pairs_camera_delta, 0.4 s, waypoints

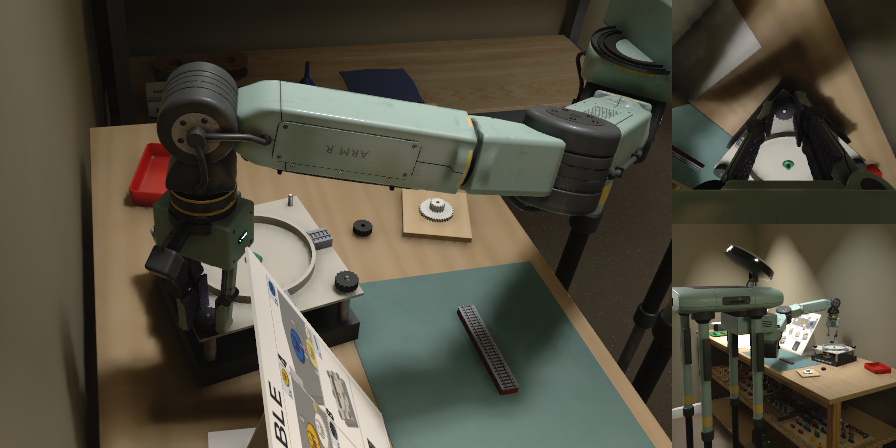R -137 93 818, -7 77 63, -92 -30 26, 24. Base. Camera 703, 7 -77 -63

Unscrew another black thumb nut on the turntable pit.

position x=+0 y=+0 z=+0 rotation rx=-1.5 ry=+16.2 rz=+13.3 grip=+15 | base forward=+0 left=+0 turn_left=+0.0
